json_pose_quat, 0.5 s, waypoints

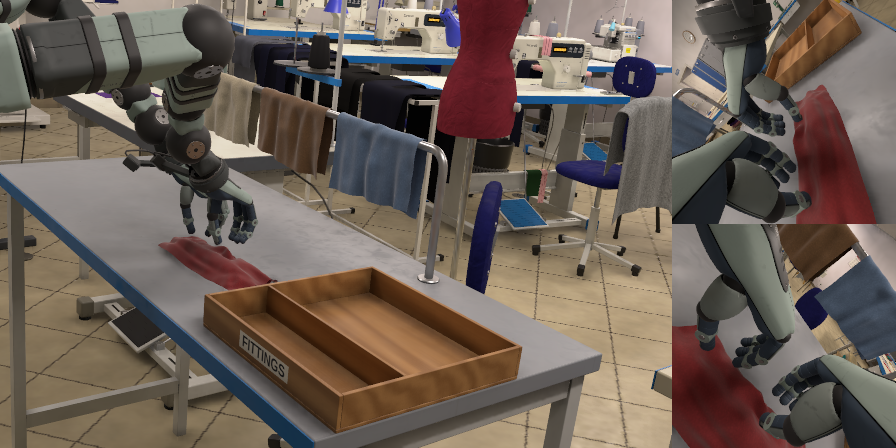R 552 -34 876, 0 0 -100, 99 13 0, 20, tips 13 23 105, 18 55 105, 3 55 105, -11 56 102. L 547 43 866, 3 -7 -100, -55 83 -8, 22, tips 13 -19 105, 18 -54 105, 3 -53 106, -10 -53 102. Base. Camera -175 -1245 1354, 59 75 -30, 80 -60 9
{"right": {"position": [0.552, -0.034, 0.876], "rotation": [0.002, -0.660, -0.751, 0.001], "gripper": 0.020, "thumb": [0.013, 0.023, 0.105], "index": [0.018, 0.055, 0.105], "middle": [0.003, 0.055, 0.105], "ring": [-0.011, 0.056, 0.102]}, "left": {"position": [0.547, 0.043, 0.866], "rotation": [0.005, -0.287, 0.957, -0.040], "gripper": 0.022, "thumb": [0.013, -0.019, 0.105], "index": [0.018, -0.054, 0.105], "middle": [0.003, -0.053, 0.106], "ring": [-0.010, -0.053, 0.102]}, "base": [0.000, 0.000, 0.000]}

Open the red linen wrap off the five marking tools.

{"right": {"position": [0.528, -0.091, 0.886], "rotation": [0.003, -0.674, -0.739, 0.000], "gripper": 0.024, "thumb": [0.013, 0.021, 0.105], "index": [0.018, 0.058, 0.105], "middle": [0.003, 0.058, 0.105], "ring": [-0.011, 0.058, 0.102]}, "left": {"position": [0.524, 0.069, 0.881], "rotation": [0.002, -0.509, 0.861, -0.014], "gripper": 0.019, "thumb": [0.013, -0.022, 0.105], "index": [0.018, -0.055, 0.105], "middle": [0.003, -0.056, 0.106], "ring": [-0.010, -0.056, 0.102]}}
